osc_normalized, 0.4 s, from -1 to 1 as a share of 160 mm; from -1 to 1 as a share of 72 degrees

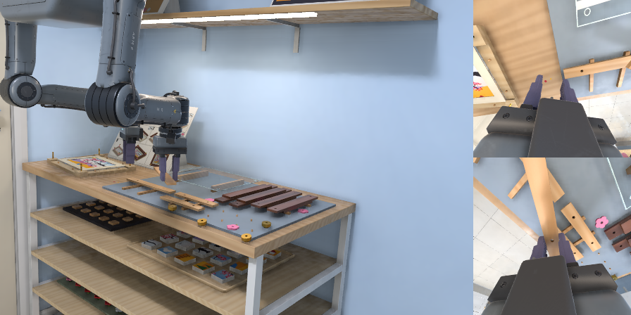R 290 -109 89, 0 0 -100, 87 -50 0, 27. L 364 189 86, -2 0 -100, -40 -92 0, 38. Base. Camera -590 -1080 402, 77 62 -18, 64 -77 6

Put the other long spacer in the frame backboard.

[0.000, 0.000, 0.000, -0.001, 0.001, -0.005, 1.00, -0.053, -0.225, 0.000, -0.001, -0.008, -0.465, 0.19, 0.000, 0.000, 0.000]
